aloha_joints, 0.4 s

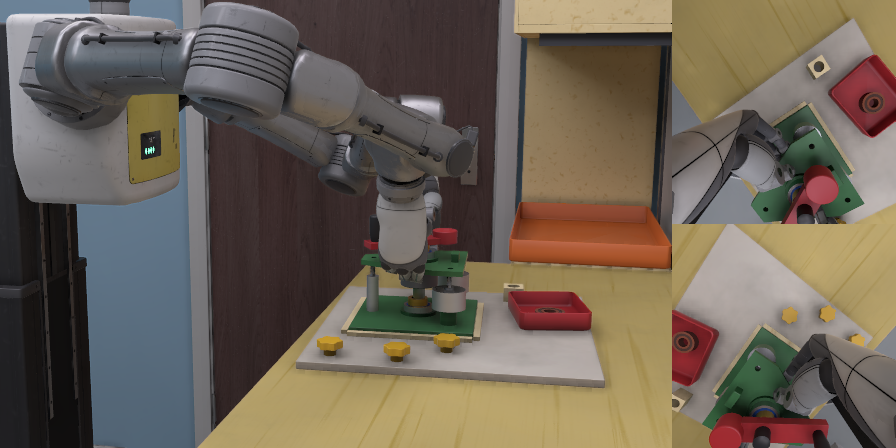R joints 79 58 -89 102 -78 53 -35, 550 -60 108, 1 85 -53, -3 -53 -85, 0, tips 17 43 133, 17 64 136, 7 49 68, -11 47 60. L joints 45 40 -43 124 72 -93 170, 550 38 108, 3 -85 -53, 3 -53 85, 5, tips 17 -42 133, 27 -63 136, 6 -63 136, -11 -46 61. Torso joints 743. Base. Camera 675 -1395 411, -18 97 -18, 98 18 0
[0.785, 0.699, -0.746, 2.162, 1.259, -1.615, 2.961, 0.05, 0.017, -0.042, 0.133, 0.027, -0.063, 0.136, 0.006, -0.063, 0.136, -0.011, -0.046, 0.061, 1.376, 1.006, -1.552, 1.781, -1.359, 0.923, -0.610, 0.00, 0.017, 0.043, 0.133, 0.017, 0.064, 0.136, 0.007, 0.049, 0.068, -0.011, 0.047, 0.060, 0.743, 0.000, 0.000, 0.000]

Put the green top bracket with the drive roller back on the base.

[0.771, 0.696, -0.759, 2.159, 1.237, -1.607, 2.954, 0.00, 0.013, -0.052, 0.130, 0.025, -0.053, 0.132, 0.005, -0.049, 0.128, -0.011, -0.045, 0.061, 1.367, 1.001, -1.560, 1.780, -1.377, 0.915, -0.604, 0.00, 0.020, 0.053, 0.129, 0.021, 0.043, 0.128, 0.007, 0.048, 0.068, -0.011, 0.046, 0.060, 0.744, 0.000, 0.000, 0.000]
